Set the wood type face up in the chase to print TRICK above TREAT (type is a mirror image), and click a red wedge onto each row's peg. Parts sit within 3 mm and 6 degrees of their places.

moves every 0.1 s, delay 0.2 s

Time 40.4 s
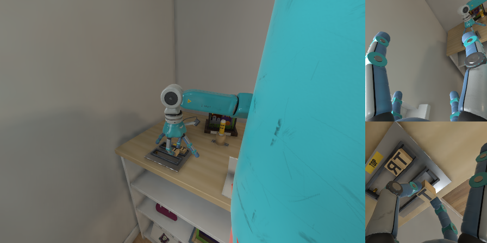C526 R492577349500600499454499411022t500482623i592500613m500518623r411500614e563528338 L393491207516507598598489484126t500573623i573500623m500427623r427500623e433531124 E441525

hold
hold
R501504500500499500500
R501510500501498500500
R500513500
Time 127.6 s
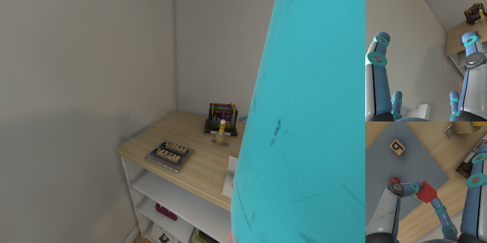C526 R582557369488596526536480591022t500483624i589500614m500518623r411500614e620511291 L393491207517507598598489484126t500573623i573500623m500427623r427500623e433531124 E441525

R454476503513497527500
R451484503508496526500
R448491504502496524500
R447495504498495521500
R447498504494494516500
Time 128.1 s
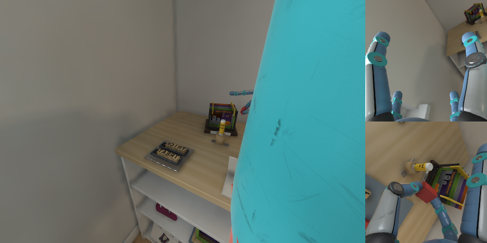C526 R560541370447570548545475586022t500483624i589500614m500518623r411500614e613523281 L393491207517507598598489484126t500573623i573500623m500427623r427500623e433531124 E441525

R447500504491495511500e480517530
R446503504489495505500e479513537
R446505504488496499500e480506545
R447508504486497492500e479500551
R448512504486498487500e473496557
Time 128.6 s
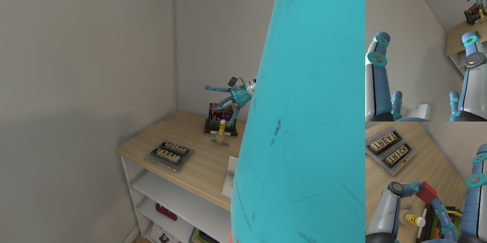C526 R531540372427559534541498591022t500483624i589500614m500518623r411500614e602533294 L393491207516507598598489484126t500573623i573500623m500427623r427500623e433531124 E441525

R449515504487499482500e466493560
R451520504488500477500e458490560
R453524504489501474500e449488556
R457529503490501472500e441489548
R461533503491501472500e435491538
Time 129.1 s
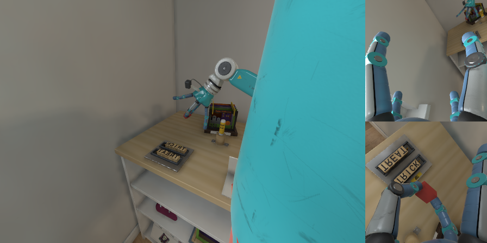C526 R503549373445583514539510591022t500483624i589500614m500518623r411500614e585530325 L393491207516507598598489484126t500573623i573500623m500427623r427500623e433531124 E441525

R463535503492501472500e431493527
R467533502494501476500e436491520
R472529501495501481500e447488514
R480524501497501487500
R488519500498501492500
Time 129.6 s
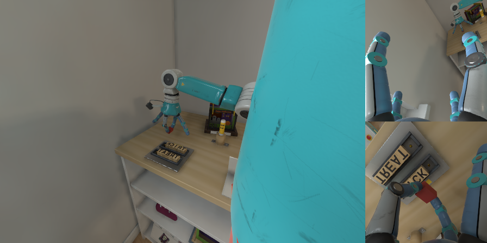C526 R483568374493600500545503589022t500483624i589500614m500518623r411500614e551525343 L393491207516507598598489484126t500573623i573500623m500427623r427500623e433531124 E441525

R495514499
R498506500500500499500
R500500500
hold
hold
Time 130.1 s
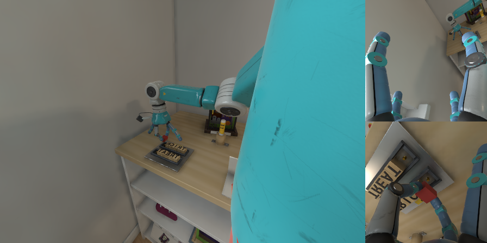C526 R477578374507600497546500589022t500483624i589500614m500518623r411500614e538523344 L393491207516507598598489484126t500573623i573500623m500427623r427500623e433531124 E441525

R501502500500499501500
R502506501
R501509500501499500500
R500510500
R500509499
